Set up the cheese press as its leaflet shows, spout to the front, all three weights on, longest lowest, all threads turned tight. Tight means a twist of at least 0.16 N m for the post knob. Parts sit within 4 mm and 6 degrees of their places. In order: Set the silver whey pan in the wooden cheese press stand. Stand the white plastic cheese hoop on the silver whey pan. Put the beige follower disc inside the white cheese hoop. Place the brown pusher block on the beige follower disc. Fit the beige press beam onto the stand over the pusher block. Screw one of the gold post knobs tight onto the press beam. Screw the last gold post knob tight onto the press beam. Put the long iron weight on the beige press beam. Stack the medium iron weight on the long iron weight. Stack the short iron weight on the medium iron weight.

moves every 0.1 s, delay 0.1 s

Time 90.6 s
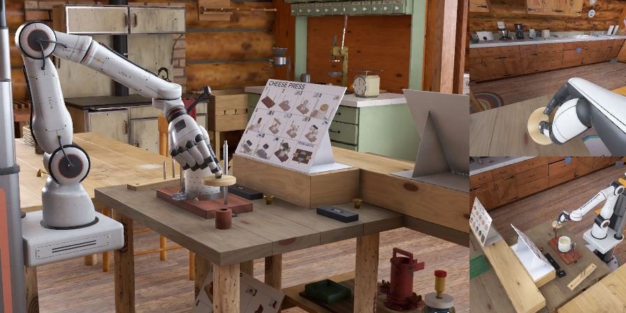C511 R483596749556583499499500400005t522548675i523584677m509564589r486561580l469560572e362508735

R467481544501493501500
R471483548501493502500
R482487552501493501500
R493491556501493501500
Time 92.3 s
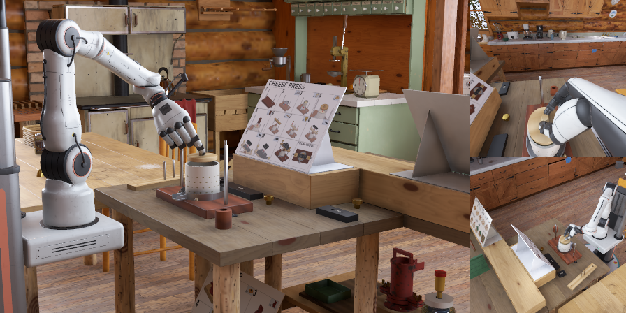C511 R474594799555583509516500401005t522548675i523584677m509564589r486561580l469560572e379506743

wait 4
R501500499500500501500
R502501499
R502503499
R501505499
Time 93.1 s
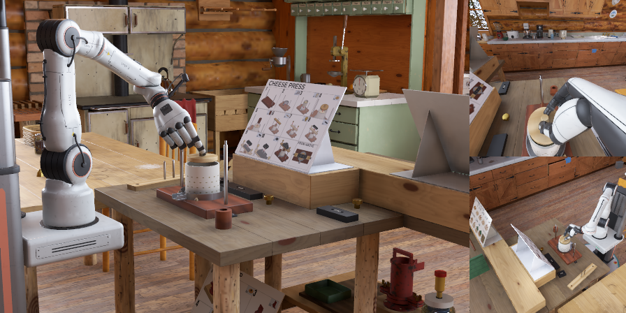C511 R475595799555583509516500401005t522548675i523584677m509564589r486561580l469560572e380506744

R500505499
R500505499501500500500
R500505499
R500505499
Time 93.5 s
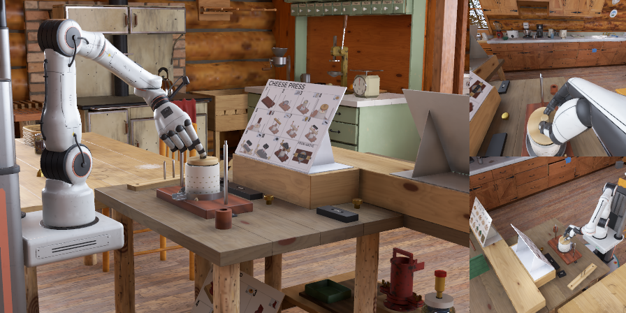C511 R475598799555583509516501401005t522548675i523585677m509564589r486561580l469560572e380506744

R500505500
R500505500
R501506500
R500506499
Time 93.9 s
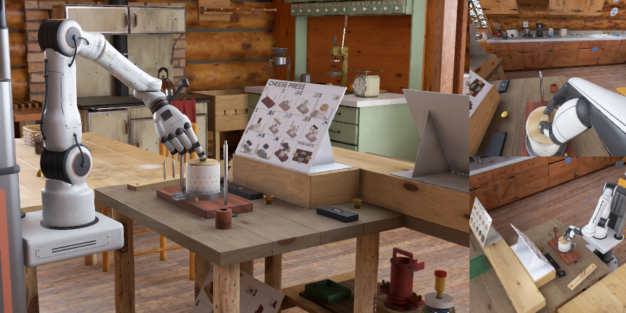C511 R474600799555583509516501401005t522548675i523585677m509564589r486561580l469560572e381506746

R500505499
R500505499
R500505499
R499505499
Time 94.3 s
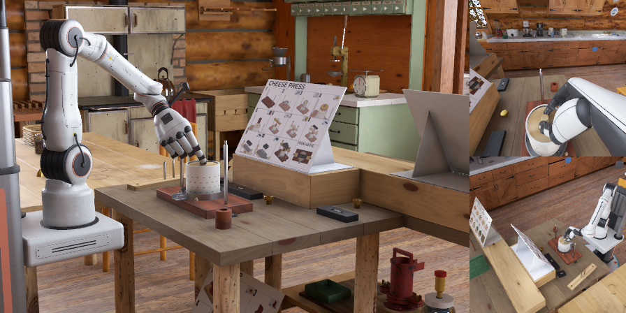C511 R475602799555583509516501401005t522548675i523585677m509564589r486561580l469560572e381506747

R500505500
R500505500
R500505499
R499504499
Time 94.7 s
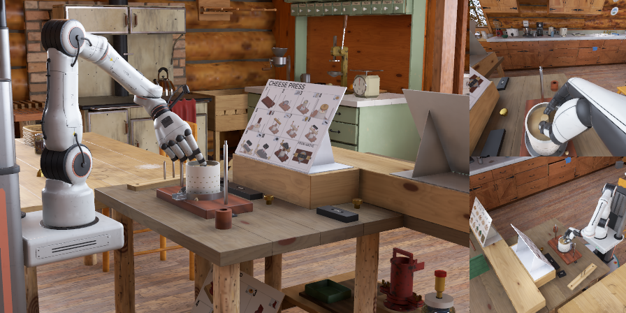C511 R475605799555583509516501401005t522548675i523585677m509564589r486561580l469560572e382506748

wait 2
R500500499t501521493i503480492
Rt500507498i501493498
Rt500499500i500501500
Rt500499500i500501500
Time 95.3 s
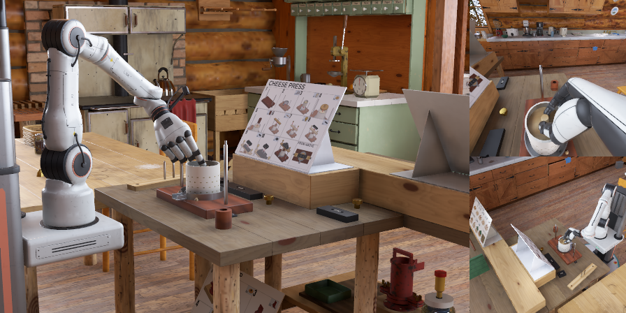C511 R475605799555583509516501401007t522547676i523586677m509564589r486561580l469560572e382506748

R500500499t500499500i500502500
R500499499t500498500i500502500
R500498499
hold
R500498500t500498500i499501500m500498504r500499502l501498503
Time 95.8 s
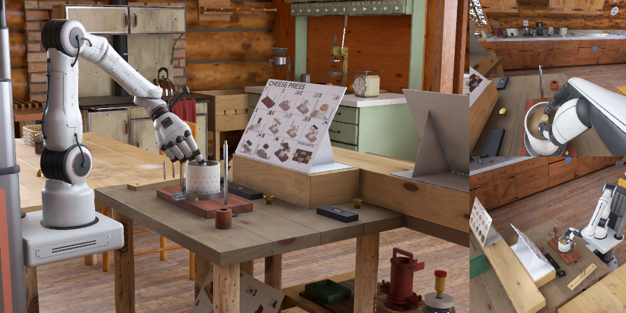C511 R474605799555583509516501401011t522544676i523588677m509564589r486561580l469560572e382506747

Rt500497501i499502501m500499505r500495505l500498504
Ri499503501m500498511r500498508l501497508
Rm499500507r500499506l500499505
R500499499t500499500m499500504r500500504l501500504
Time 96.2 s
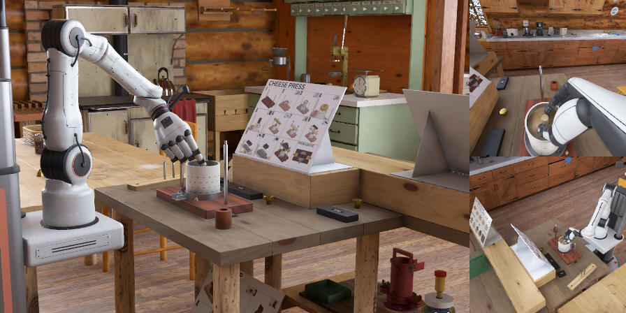C511 R474605799555583509516501401014t522541677i522592678m509562599r486558588l469556580e382506747

R500495499m500500503r500500503l501500502
R500490499m500500503r500500503l501500502
R500485499m500500503r500500503l500500502
R500481500m500500503r500500503l500500502
